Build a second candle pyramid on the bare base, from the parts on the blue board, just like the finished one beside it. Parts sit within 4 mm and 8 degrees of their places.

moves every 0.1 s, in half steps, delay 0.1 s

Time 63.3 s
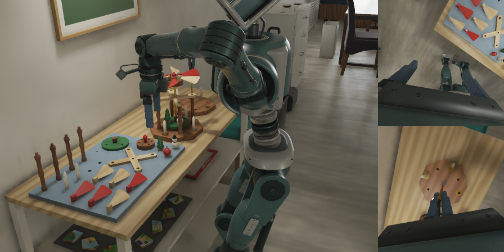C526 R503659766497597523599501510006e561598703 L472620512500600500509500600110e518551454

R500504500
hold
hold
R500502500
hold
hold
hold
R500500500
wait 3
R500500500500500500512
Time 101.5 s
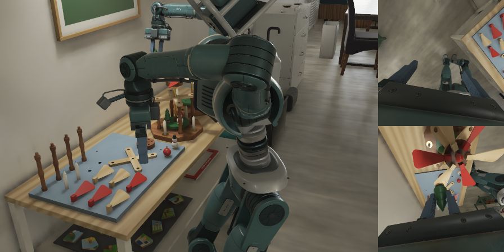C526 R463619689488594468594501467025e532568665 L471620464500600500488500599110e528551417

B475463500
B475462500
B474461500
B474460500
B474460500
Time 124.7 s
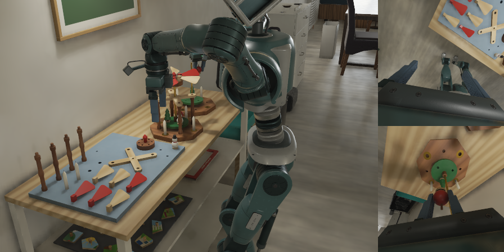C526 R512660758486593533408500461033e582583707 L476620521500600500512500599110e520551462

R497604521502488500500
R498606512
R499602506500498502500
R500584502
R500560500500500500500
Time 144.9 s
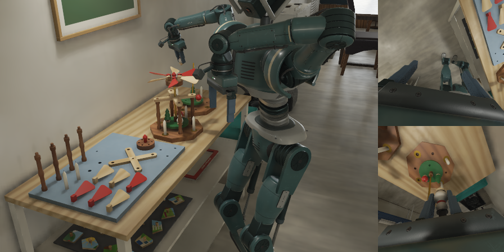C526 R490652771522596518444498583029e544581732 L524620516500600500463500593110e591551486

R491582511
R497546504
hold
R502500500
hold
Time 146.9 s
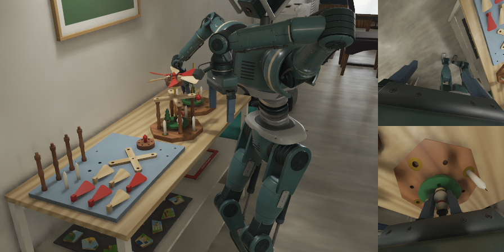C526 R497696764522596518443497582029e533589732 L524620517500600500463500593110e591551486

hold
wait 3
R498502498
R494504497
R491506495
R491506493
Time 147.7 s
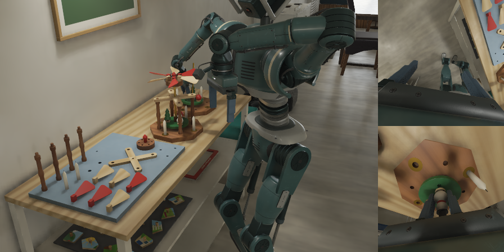C526 R496696763522596518443497582029e532590732 L524620516500600500463500593110e591551486

R493508495
R498510498
R500510500
R500512500
R500512500
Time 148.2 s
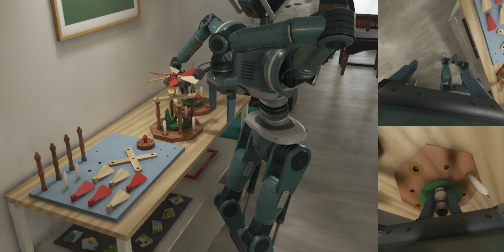C526 R495698762522596519443497582029e530591731 L524620516500600500463500593110e591551486

R500512500
R500508500
hold
hold
R500502500500500500514
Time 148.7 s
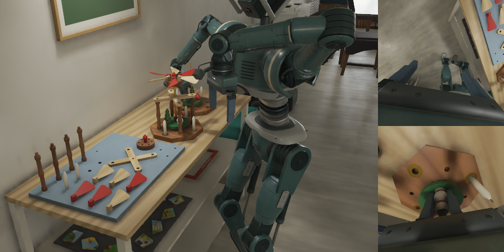C526 R494700762522596519443497582029e528592731 L524620516500600500463500593110e591551486

hold
hold
hold
R500492500
R500468500
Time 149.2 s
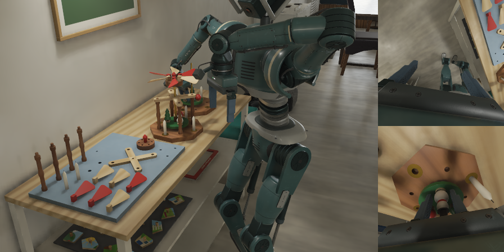C526 R495701762522596519443497582043e528592731 L524620516500600500463500593110e591551486

R498440500
R496416499e555472505
R486408498500502500488
R453418498498504502500
R417436495496506502500
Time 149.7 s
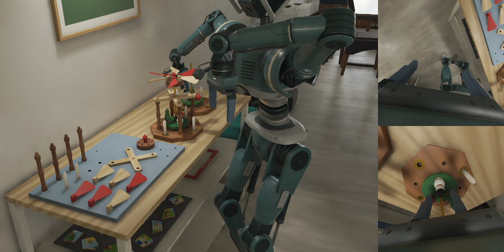C526 R493684762521596519444497583041e538586732 L524620516500600500463500593110e591551486

R390468490497508504500
R379492483497508504500
R378504473497510506500
R380506461495512507500
R388506444495512509500
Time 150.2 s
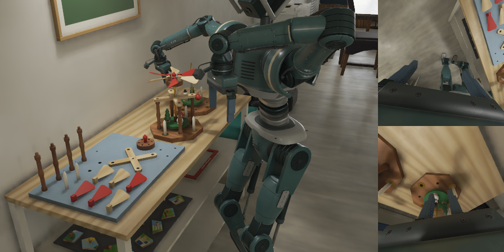C526 R466676758519597514450497587031e522593730 L524620517500600499463500593110e591551486

R400506426495514509500
R416504410497514510500
R430504396497514510500
R445504388495514511500
R457504383495516509500
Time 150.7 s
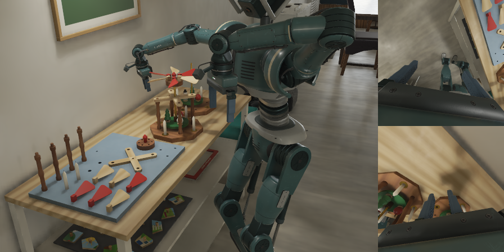C526 R442677737512599508461498592031e506601722 L524620516500600500463500593110e591551486

R466504379495516509500
R468504377497514510500
R470504379497514510500e476500485
R470504377495514511500e467502478
R468504379495514511500e466510474
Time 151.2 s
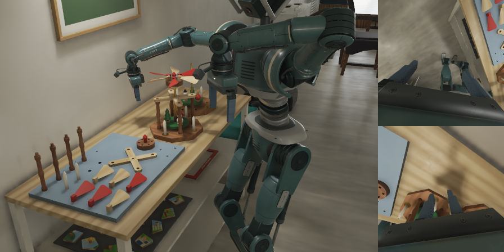C526 R432678705504600503474498597031e500603719 L524620516500600500463500593110e591551486

R470506379497514508500
R470506379497516508500
R468504379497516510500
R468502379498514512500
R468502379497514510500
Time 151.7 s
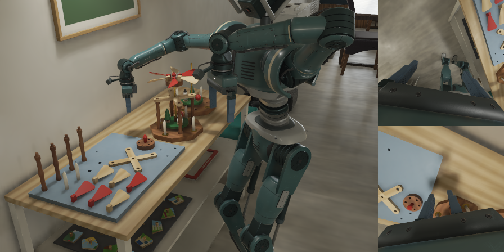C526 R425679673496600500488499599031e490606709 L524620516500600499463500593110e591551486

R470504379499514510500
R471504385499514510500
R476504404499512508500e462508438
R483502428499510506500e472502451
R489500463
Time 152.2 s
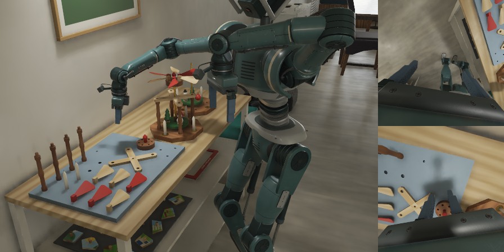C526 R417680643487599500500500600031e478611693 L524620516500600500463500593110e591551486

R496500488
hold
hold
B501501500
B504503500
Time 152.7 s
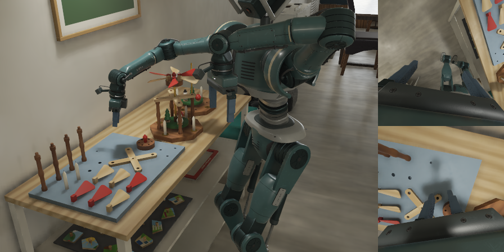C526 R416680638485599500502500600031e476611689 L524620516500600500463500593110e591551486

B509508500
B515515500
B521521499
B526525499
B531529500
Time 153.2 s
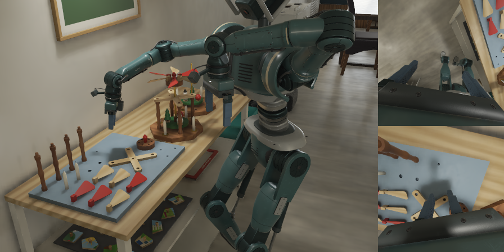C526 R412680629485599500502500600031e473611682 L520620508500600499463500593110e587551479

B534532500
B537535499
B538537499
B539537499
B538536499
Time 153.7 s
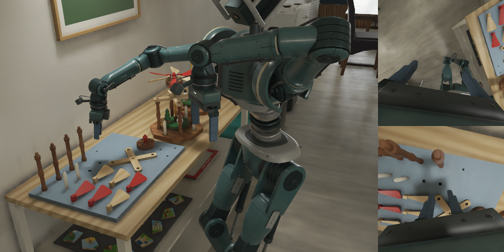C526 R401680606485599500503500600031e463611660 L508620484500600500463500593110e576551456

B537535499
B535533500
B532530500
B527526500
B522521499
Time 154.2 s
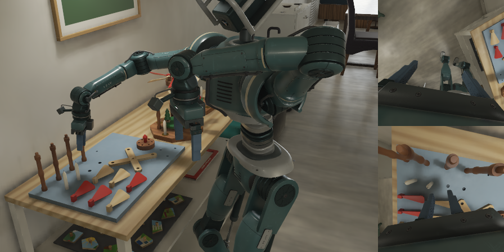C526 R390680583486599501503500600031e451611636 L497620461500600500464500593110e565551432

B516516500
B511510500
hold
hold
hold
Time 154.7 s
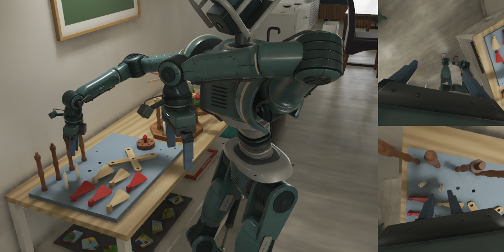C526 R386680575486599501503500600031e447611626 L493620453500600500464500593110e560551422

hold
hold
hold
hold
R499512496
R499524492
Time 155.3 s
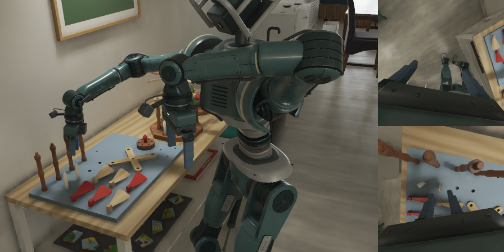C526 R386680576485599500503500600031e447611627 L493620454500600500464500593110e560551423

R499534492
R499532496
R500520500
R500508500
hold
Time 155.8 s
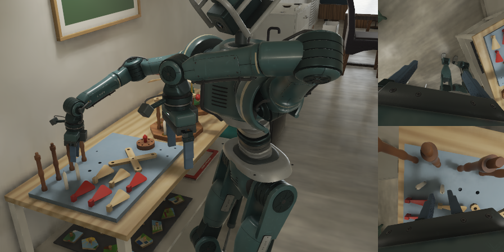C526 R386687574486599500503500600031e446614624 L493620454500600500464500593110e560551423

hold
hold
R498518502
R499536504
R499550504
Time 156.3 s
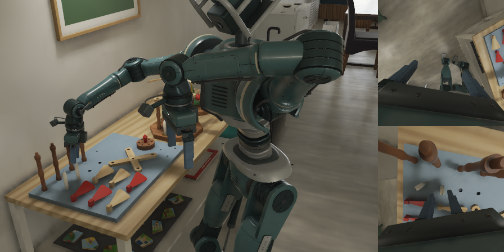C526 R386690575486599500503500600031e446614624 L493620454500600500464500593110e560551423

R498552502
R500546500
R500534502
R500518500
hold
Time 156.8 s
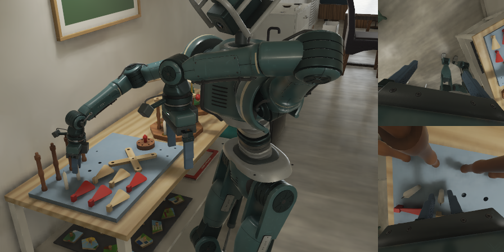C526 R385701575486599501503500600031e447619621 L493620454500600500464500593110e560551423

hold
R500500500500500500469
hold
hold
hold
hold
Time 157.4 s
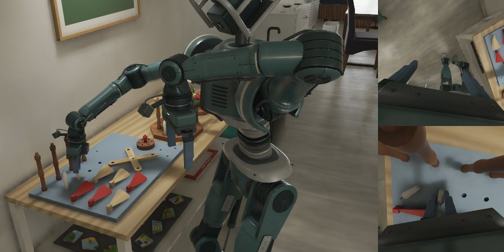C526 R385701575486599501503500600013e447620621 L493620454500600500464500593110e560551423

hold
R500496500
R500480500
R500462500
R500440500
R500426500
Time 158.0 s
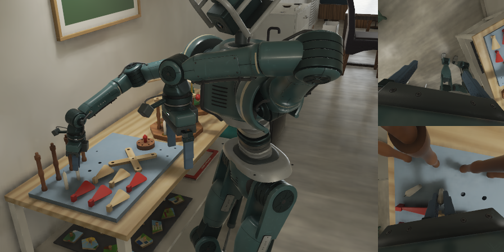C526 R386697575485599501503500600012e447618622 L493620454500600500464500593110e560551423

R498428500
R500442500500500500500
R500466500
R500488500
hold
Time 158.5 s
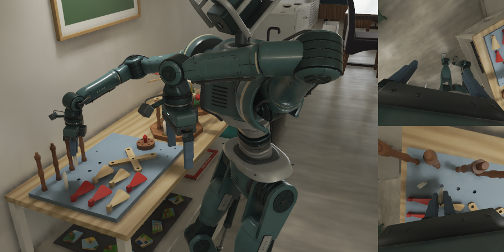C526 R386682575485599500503500600012e447612626 L493620454500600500464500593110e560551423

hold
B498498497
B493492487
B486484474
B479477462
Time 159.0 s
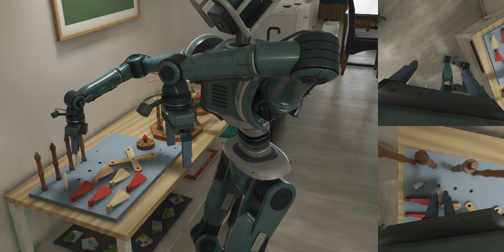C526 R387681581485599501505499600012e448612628 L492620457500600500466500594110e559551424

B474472454
B472470451
B473471452
B477474458
B483480467
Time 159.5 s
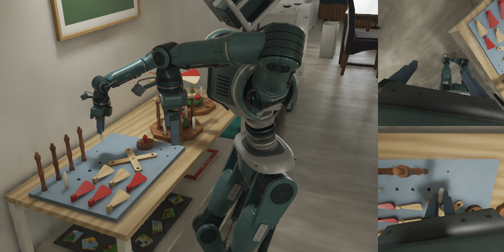C526 R404681626486599503522500598012e471612661 L487620486500600499482501598110e547551441

B490488480
hold
hold
hold
hold
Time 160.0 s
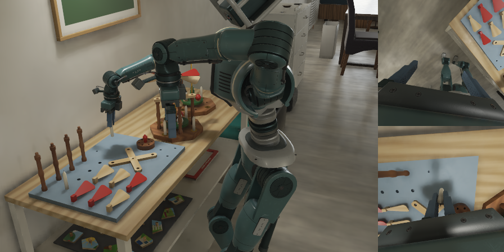C526 R410681638486599504526500596012e482612673 L486620494500600500487500599110e543551449

hold
hold
hold
R507480519
R514462545
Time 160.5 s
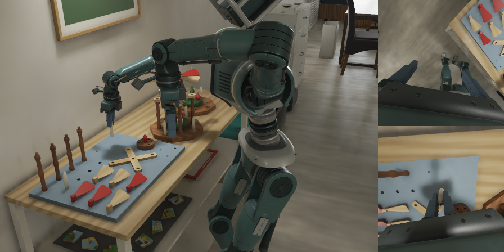C526 R410681638486599504526500596012e481612672 L486620494500600500487500599110e543551448

R522466578500498500500
R529486603500494498500
R533498617
R535502618
R535502618
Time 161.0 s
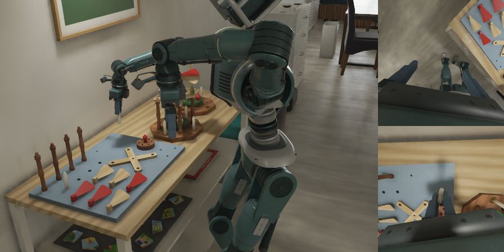C526 R417676662486599504524500597012e492608684 L486620494500600500487500599110e543551448

R535502618
R535502618
R535502618
R535504618
R535504618
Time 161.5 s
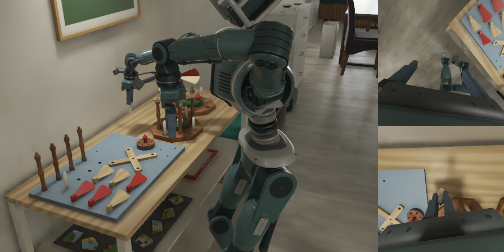C526 R426676694486599503524500597012e505605693 L486620494500600500487500599110e543551448

R535502618
R537502618
R543502615
R550502610
R565502601
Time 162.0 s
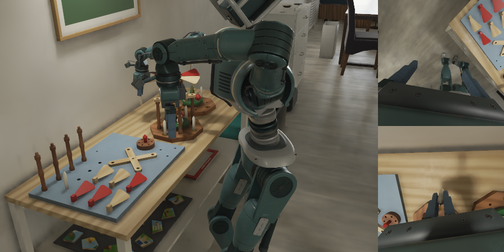C526 R436677725486599503524500597012e511605695 L486620494500600500487500599110e543551448

R580504591
R596502572
R607500551
R616500527
R618502509
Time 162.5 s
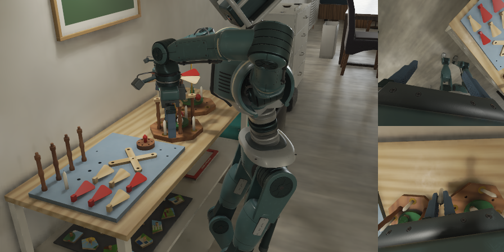C526 R460678745486599504524499597012e522601699 L486620494500600500487500599110e543551448

R603502499e580454508
R578502496
R542502497
R516502498
hold
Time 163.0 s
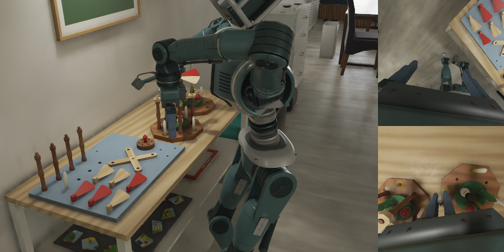C526 R480678745486599504524500597012e540590701 L486620494500600500487500599110e543551448

hold
hold
R514512500
R530526500
R542546499
R540560497
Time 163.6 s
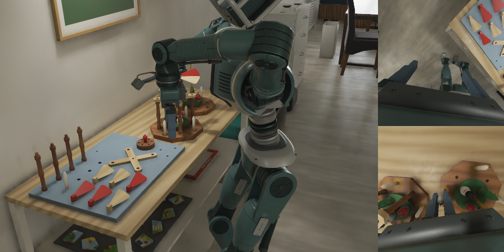C526 R483681745487599504524500597012e541590701 L486620494500600500487500599110e543551448

R524560499
R508548501
R502526500
hold
hold
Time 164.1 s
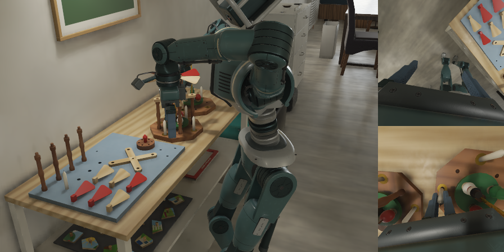C526 R488694744486599504524500597012e538593701 L486620494500600500487500599110e543551448

hold
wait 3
R500502502
R499506504
R497510504
R498512502
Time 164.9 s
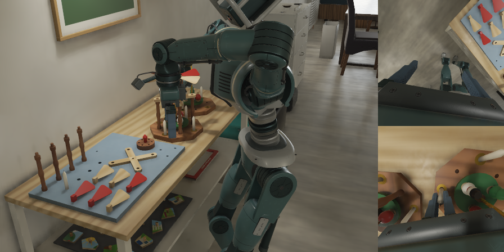C526 R488694745486599504524500597012e537593701 L486620494500600500487500599110e543551448

R500512500
R500512500
R500512500
R500512500
R500514500
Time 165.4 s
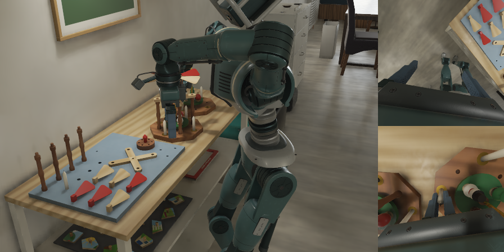C526 R488697745486599504524500597012e535595701 L486620494500600500487500599110e543551448

R500514500
R498514500
R498514500
R500512500
hold
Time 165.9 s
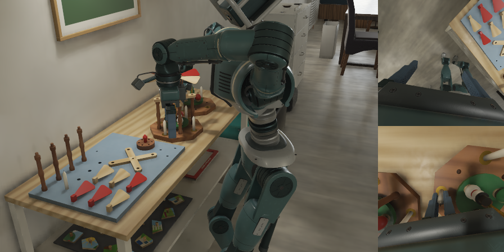C526 R488700745487599504524500597013e533596701 L486620494500600500487500599110e543551448

hold
hold
R500502500
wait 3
R500502502500500500512
hold
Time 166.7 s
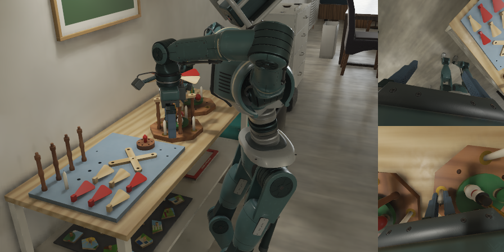C526 R488700745486599504524500597012e534596701 L486620494500600500487500599110e543551448

hold
hold
R500488498
R498462498
R500432500500500500506
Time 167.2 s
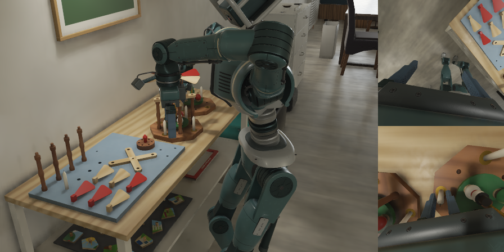C526 R488700745486599504524500597024e534596701 L486620494500600500487500599110e543551448

R498406502
R496390501
R494382501
R490380501
R482380504
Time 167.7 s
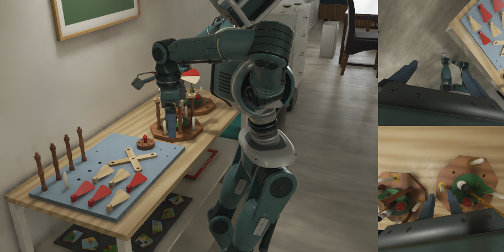C526 R488675745486599504524499597030e546585701 L486620494500600500487500599110e543551448

R467386506e506490497
R443402509500502500500
R423422496500504500500
R419442464498506500500
R429450431498508500500
